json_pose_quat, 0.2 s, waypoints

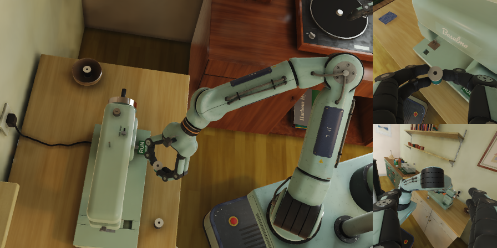R 405 -67 592, -32 92 -21, 91 36 19, 152, tips 0 -92 177, 15 90 178, -15 90 178. L 323 547 215, -29 56 -78, 91 41 -4, 21, tips 0 24 158, 15 -19 160, -15 -19 160. Camera -8 758 1429, 34 -26 -91, -32 -94 15
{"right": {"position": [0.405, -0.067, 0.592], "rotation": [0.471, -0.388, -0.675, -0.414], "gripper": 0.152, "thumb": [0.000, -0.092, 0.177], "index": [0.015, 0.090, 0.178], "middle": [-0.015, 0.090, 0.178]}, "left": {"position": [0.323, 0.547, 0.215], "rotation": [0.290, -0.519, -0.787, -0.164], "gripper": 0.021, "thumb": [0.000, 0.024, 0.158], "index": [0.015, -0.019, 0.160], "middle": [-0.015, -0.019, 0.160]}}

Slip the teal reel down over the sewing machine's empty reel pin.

{"right": {"position": [0.405, -0.068, 0.592]}, "left": {"position": [0.352, 0.556, 0.258], "rotation": [0.291, -0.543, -0.766, -0.184], "gripper": 0.006, "thumb": [0.000, 0.017, 0.155], "index": [0.015, -0.014, 0.158], "middle": [-0.015, -0.012, 0.157]}}
